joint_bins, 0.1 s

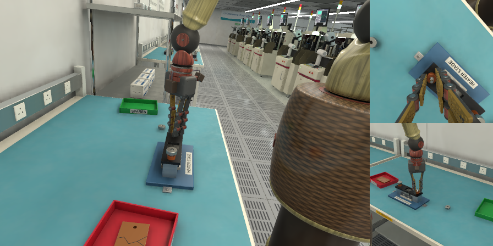R joints -13 19 45 94 -1 20 -54, 507 111 940, 1 -1 -100, -93 38 -1, 19. Torso joints 388. Camera 228 767 1257, 33 -86 -38, -91 -39 11

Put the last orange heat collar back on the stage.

128 128 128 128 128 128 128 28 128
